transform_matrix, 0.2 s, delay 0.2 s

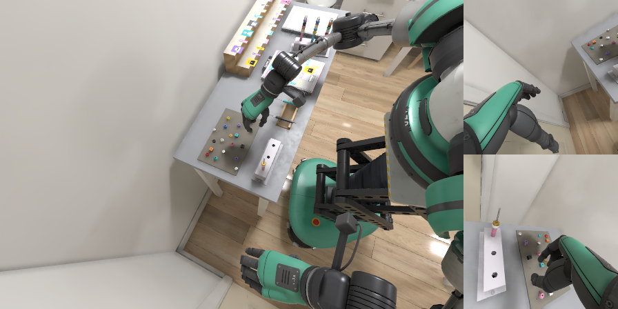R 464 -47 911, -3 5 -100, 80 60 0, 15, tips 15 26 125, 15 68 126, 7 44 74, -10 40 66, -22 39 59. L 356 347 1017, 0 0 -100, -100 0 0, 96, tips 15 12 123, 21 -106 124, 4 -106 125, -13 -107 122, -28 -104 102. Base. Camera 405 320 1537, 17 -36 -92, -97 -22 -10
right matrix: -0.602 0.798 -0.030 0.464 0.797 0.603 0.047 -0.047 0.055 0.005 -0.998 0.911; gripper: 0.015; thumb: 0.015 0.026 0.125; index: 0.015 0.068 0.126; middle: 0.007 0.044 0.074; ring: -0.010 0.040 0.066; little: -0.022 0.039 0.059
left matrix: 0.000 -1.000 0.000 0.356 -1.000 0.000 0.000 0.347 0.000 0.000 -1.000 1.017; gripper: 0.096; thumb: 0.015 0.012 0.123; index: 0.021 -0.106 0.124; middle: 0.004 -0.106 0.125; ring: -0.013 -0.107 0.122; little: -0.028 -0.104 0.102
base: 0.000 0.000 0.000

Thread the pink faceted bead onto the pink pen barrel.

right matrix: -0.660 0.750 -0.039 0.482 0.748 0.661 0.060 -0.091 0.071 0.010 -0.997 0.891; gripper: 0.010; thumb: 0.015 0.030 0.124; index: 0.015 0.063 0.125; ring: -0.010 0.040 0.065; little: -0.021 0.039 0.059
